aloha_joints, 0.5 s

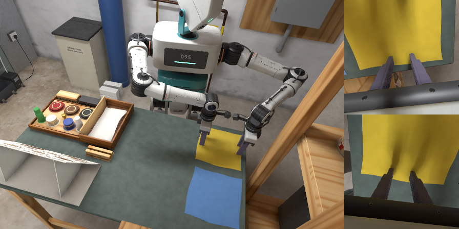R joints 89 -9 -99 82 -90 79 13, 368 131 14, 1 3 -100, 98 -20 0, 42. L joints 82 68 -91 113 86 -82 -56, 406 315 14, -1 -3 -100, -98 19 0, 42. Torso joints 343. Base. Camera 1052 -39 898, -69 0 -73, -7 100 7
[1.426, 1.188, -1.581, 1.969, 1.493, -1.438, -0.980, 0.32, 1.557, -0.154, -1.733, 1.439, -1.572, 1.377, 0.224, 0.32, 0.343, 0.000, 0.000, 0.000]

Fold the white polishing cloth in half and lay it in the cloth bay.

[1.422, 1.191, -1.580, 1.963, 1.496, -1.430, -0.989, 0.31, 1.554, -0.155, -1.736, 1.439, -1.576, 1.373, 0.225, 0.28, 0.343, 0.000, 0.000, 0.000]
